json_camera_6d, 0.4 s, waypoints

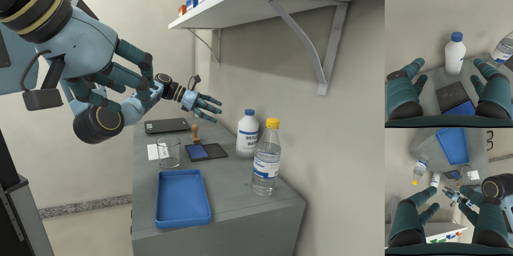R -97 -54 319, 34 40 85, -94 8 34, 41, tips 19 -29 131, 19 27 131, -19 27 131, -19 -27 131. L 88 -62 750, 91 42 3, -14 36 -92, 89, tips 19 53 131, 19 -52 131, -19 -52 131, -19 52 131. Camera 387, 0 -93 -38
{"right": {"position": [-0.097, -0.054, 0.319], "rotation": [-0.065, 0.914, -0.400, -0.937, 0.082, 0.339], "gripper": 0.041, "thumb": [0.019, -0.029, 0.131], "index": [0.019, 0.027, 0.131], "middle": [-0.019, 0.027, 0.131], "ring": [-0.019, -0.027, 0.131]}, "left": {"position": [0.088, -0.062, 0.750], "rotation": [0.402, -0.831, -0.385, -0.136, 0.362, -0.922], "gripper": 0.089, "thumb": [0.019, 0.053, 0.131], "index": [0.019, -0.052, 0.131], "middle": [-0.019, -0.052, 0.131], "ring": [-0.019, 0.052, 0.131]}}

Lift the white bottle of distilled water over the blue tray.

{"right": {"position": [-0.051, -0.056, 0.380], "rotation": [-0.825, 0.557, -0.098, -0.473, -0.585, 0.658], "gripper": 0.045, "thumb": [0.019, -0.031, 0.132], "index": [0.019, 0.031, 0.132], "middle": [-0.019, 0.031, 0.132], "ring": [-0.019, -0.031, 0.132]}, "left": {"position": [0.109, -0.031, 0.746], "rotation": [0.255, -0.874, -0.414, -0.221, 0.364, -0.905], "gripper": 0.090, "thumb": [0.019, 0.053, 0.131], "index": [0.019, -0.053, 0.132], "middle": [-0.019, -0.053, 0.132], "ring": [-0.019, 0.053, 0.132]}}
